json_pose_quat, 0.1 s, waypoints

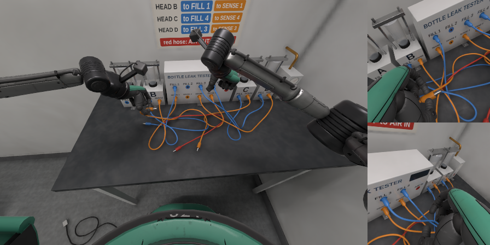R 528 -125 1049, 22 14 -97, 56 -83 1, 14, tips 18 27 106, 17 67 108, 6 44 74, -10 40 66, -22 39 59. L 452 131 997, -17 -33 -93, -98 -2 19, 1, tips 17 -36 106, 18 -58 108, 6 -45 61, -10 -44 55, -22 -42 50. Base. Head 0 47. Camera 109 0 1351, 63 0 -78, 0 -100 0
{"right": {"position": [0.528, -0.125, 1.049], "rotation": [0.035, -0.947, -0.294, -0.127], "gripper": 0.014, "thumb": [0.018, 0.027, 0.106], "index": [0.017, 0.067, 0.108], "middle": [0.006, 0.044, 0.074], "ring": [-0.010, 0.040, 0.066], "little": [-0.022, 0.039, 0.059]}, "left": {"position": [0.452, 0.131, 0.997], "rotation": [0.182, 0.713, -0.675, 0.054], "gripper": 0.001, "thumb": [0.017, -0.036, 0.106], "index": [0.018, -0.058, 0.108], "middle": [0.006, -0.045, 0.061], "ring": [-0.010, -0.044, 0.055], "little": [-0.022, -0.042, 0.050]}, "base": [0.000, 0.000, 0.000], "head": [0.001, 0.821]}

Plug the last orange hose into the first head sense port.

{"right": {"position": [0.529, -0.126, 1.049], "rotation": [0.039, -0.948, -0.289, -0.126], "thumb": [0.017, 0.026, 0.107], "ring": [-0.010, 0.040, 0.065], "little": [-0.021, 0.039, 0.059]}, "left": {"position": [0.481, 0.171, 0.977], "rotation": [0.189, 0.860, -0.465, 0.088], "thumb": [0.018, -0.045, 0.101], "index": [0.021, -0.046, 0.100], "middle": [0.006, -0.045, 0.062], "ring": [-0.010, -0.043, 0.056]}, "head": [-0.005, 0.811]}
